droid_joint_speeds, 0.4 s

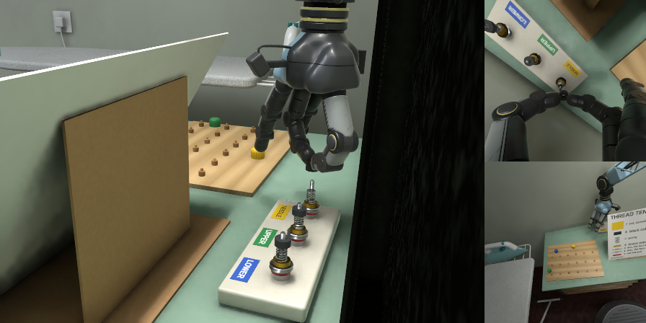R joints 19 53 35 90 -37 50 -95, 800 50 859, 0 -1 -100, -58 82 0, 9, tips 0 -20 159, 30 105 171, 0 12 161, -30 105 171. Torso joints 495. Camera 843 -566 1077, -21 92 -34, 97 23 2

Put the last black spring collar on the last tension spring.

[0.02, 0.03, -0.01, -0.02, 0.01, -0.01, -0.01, 1.00, 0.000, 0.000, 0.000, 0.000, 0.000, 0.000, 0.000, 0.000, 0.000, 0.000, 0.000, 0.000, 0.000]
